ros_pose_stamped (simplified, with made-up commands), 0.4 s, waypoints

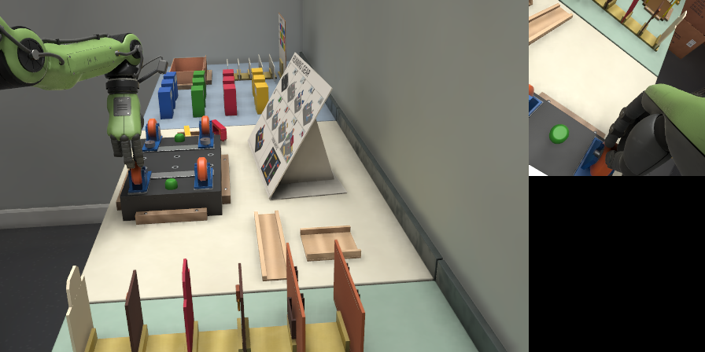R 512 -302 129, 24 10 -96, -91 -33 -26, 2, tips 15 38 123, 23 55 124, 6 56 122, -10 40 62. Base. Camera -497 -874 566, 88 26 -39, 27 -96 -3
pose: {position: {x: 0.5121, y: -0.3015, z: 0.1292}, orientation: {x: -0.813, y: 0.567, z: -0.070, w: 0.113}}
gripper: {position: 0.0022}
thumb: {thumb_x: 0.0149, thumb_y: 0.0381, thumb_z: 0.1229}
index: {index_x: 0.0235, index_y: 0.0550, index_z: 0.1242}
middle: {middle_x: 0.0057, middle_y: 0.0556, middle_z: 0.1217}
ring: {ring_x: -0.0100, ring_y: 0.0404, ring_z: 0.0622}
base: {forward: 0.0000, left: 0.0000, turn_left: 0.000}

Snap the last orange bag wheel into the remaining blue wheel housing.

pose: {position: {x: 0.5132, y: -0.3019, z: 0.1235}, orientation: {x: -0.814, y: 0.567, z: -0.061, w: 0.111}}
gripper: {position: 0.0366}
thumb: {thumb_x: 0.0148, thumb_y: 0.0181, thumb_z: 0.1250}
index: {index_x: 0.0235, index_y: 0.0760, index_z: 0.1264}
middle: {middle_x: 0.0067, middle_y: 0.0766, middle_z: 0.1258}
ring: {ring_x: -0.0100, ring_y: 0.0404, ring_z: 0.0652}
base: {forward: -0.0001, left: 0.0000, turn_left: -0.001}
